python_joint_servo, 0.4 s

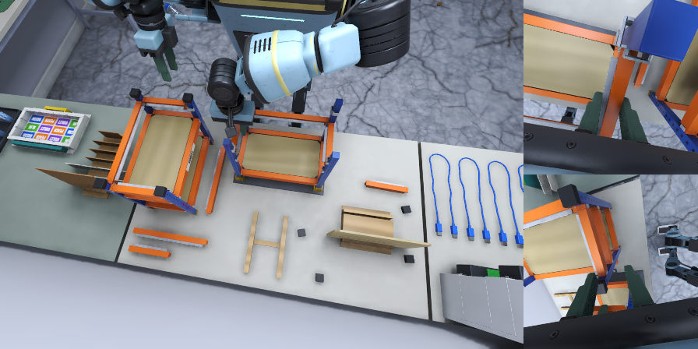R joints 153 65 -96 139 -68 94 -17, 331 -255 328, 21 -1 -98, -98 -2 -21, 39. L joints 141 0 -112 94 -62 68 84, 417 -61 207, 1 0 -100, 2 -100 0, 25. Torso joints 437. Base. Camera 762 107 834, -33 -11 -94, -18 98 -5
right.servo_j([2.666, 1.129, -1.669, 2.420, -1.186, 1.649, -0.300])
right.gripper.move(0.039)
left.servo_j([2.459, -0.001, -1.963, 1.646, -1.090, 1.190, 1.474])
left.gripper.move(0.025)
torso.move(0.437)
base.move(0.000, 0.000, 0.000)

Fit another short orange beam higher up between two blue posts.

left.servo_j([2.436, -0.010, -1.985, 1.655, -1.115, 1.162, 1.491])
left.gripper.move(0.000)
